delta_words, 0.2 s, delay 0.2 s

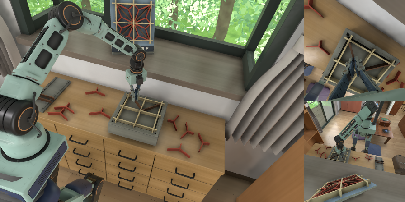R -3 798 843, 2 100 -3, 86 0 51, 5. Base. Camera 934, 8 69 72, 99 -12 0

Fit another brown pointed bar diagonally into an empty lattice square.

R right 1 down 4 away 1 tipaway 0 close 5 B500500500
